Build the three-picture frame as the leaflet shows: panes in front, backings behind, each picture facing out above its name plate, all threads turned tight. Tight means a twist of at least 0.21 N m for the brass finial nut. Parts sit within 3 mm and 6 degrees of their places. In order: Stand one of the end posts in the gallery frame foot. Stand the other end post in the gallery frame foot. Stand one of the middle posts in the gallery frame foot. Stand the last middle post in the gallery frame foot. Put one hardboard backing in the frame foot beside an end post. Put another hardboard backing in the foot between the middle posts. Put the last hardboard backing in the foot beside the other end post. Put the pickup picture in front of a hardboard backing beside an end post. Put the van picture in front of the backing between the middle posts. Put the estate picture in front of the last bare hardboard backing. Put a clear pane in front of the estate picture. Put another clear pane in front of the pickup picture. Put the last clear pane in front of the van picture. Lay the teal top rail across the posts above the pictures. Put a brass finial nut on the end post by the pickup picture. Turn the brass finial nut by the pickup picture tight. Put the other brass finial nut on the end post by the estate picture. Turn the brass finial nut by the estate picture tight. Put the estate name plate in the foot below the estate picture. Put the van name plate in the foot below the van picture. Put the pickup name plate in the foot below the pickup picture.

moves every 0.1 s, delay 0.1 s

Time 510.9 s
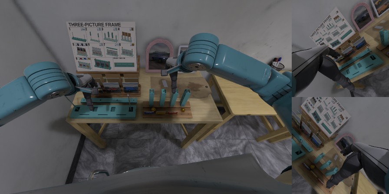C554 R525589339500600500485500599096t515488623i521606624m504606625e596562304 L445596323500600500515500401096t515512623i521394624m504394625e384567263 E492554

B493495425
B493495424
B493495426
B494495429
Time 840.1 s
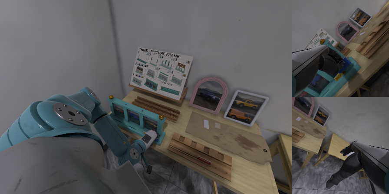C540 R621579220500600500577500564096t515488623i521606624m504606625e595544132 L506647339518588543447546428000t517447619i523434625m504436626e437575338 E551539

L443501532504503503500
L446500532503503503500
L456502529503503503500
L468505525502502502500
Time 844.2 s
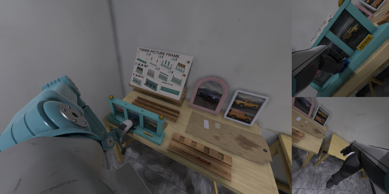C539 R621579220500600500577500564096t515488623i521606624m504606625e595544132 L477654362517586548452550428000t517447619i523434625m504435626e423562336 E551539

L498505502494501497500
L498505502495501499500
L499503502
L500501501499500500500
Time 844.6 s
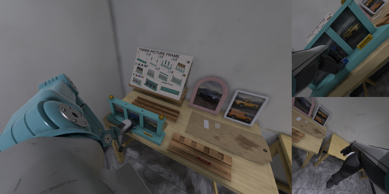C539 R621579220500600500577500564096t515488623i521606624m504606625e595544132 L476656362522589540452546426000t517447619i523434625m504436626e422561336 E551539

L500500500
hold
hold
Lt501497499i500497500m500497500
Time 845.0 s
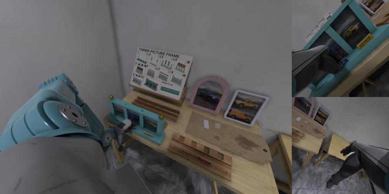C539 R621579220500600500577500564096t515488623i521606624m504606625e595544132 L476656363523589539452545425000t517447619i523434625m504436626e422561336 E551539

Lt501496499i499497500
Lt501495499i499497500
Li499497499m501497499
Lt501498499m501497499
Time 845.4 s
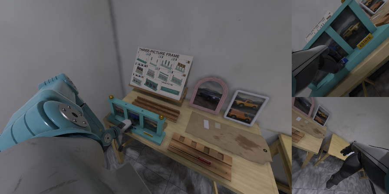C539 R621579220500600500577500564096t515488623i521606624m504606625e595544132 L476656362522589539452545425000t518445618i522430625m504432626e422561336 E551539

Lt500501500i501497499m501497499
hold
Lt500503500i502498501m499498501
Lt500502499i501500501m499499501
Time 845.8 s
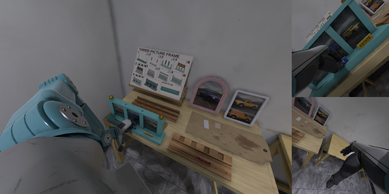C539 R621579220500600500577500564096t515488623i521606624m504606625e595544132 L476656362522589540452545425002t518445618i523427624m505429625e422561336 E551539

Li500500501
Lt500500499i499500500
Lt500499500i498500500m500499499
hold
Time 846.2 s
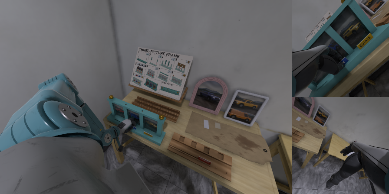C539 R621579220500600500577500564096t515488623i521606624m504606625e595544132 L476656363522589540452545425004t518446617i523426625m504428626e422561336 E551539

hold
L499499498i499500500m500499500
L499494497500499500500
L499486498500498500500
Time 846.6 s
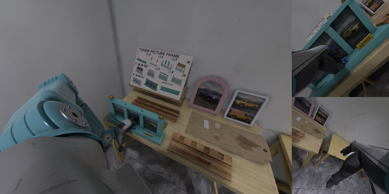C540 R621579220500600500577500564096t515488623i521606624m504606625e595544132 L476656362522589540452545425004t518446618i522426625m504427625e422561336 E551539

L499479493500497500500
L497475481500496500500
L510478471500496500500
L533488469e512514504
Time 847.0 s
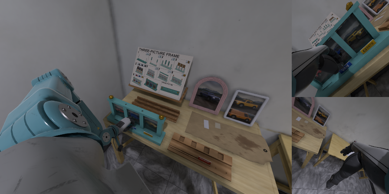C540 R621579220500600500577500564096t515488623i521606624m504606625e595544132 L475648358521589540455545423004t518445618i521426625m504426625e419555336 E551539

L552496471e526529508
L559499474
L560499474499500500500
L560498473499500499500
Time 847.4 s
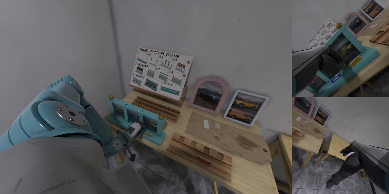C540 R621579220500600500577500564096t515488623i521606624m504606625e595544132 L493645346520589541456545422004t518445618i521426625m504426625e428565338 E551539

L560499473
L559499474e549534495
L559499474e552530493
L559498475500501500500e553527489
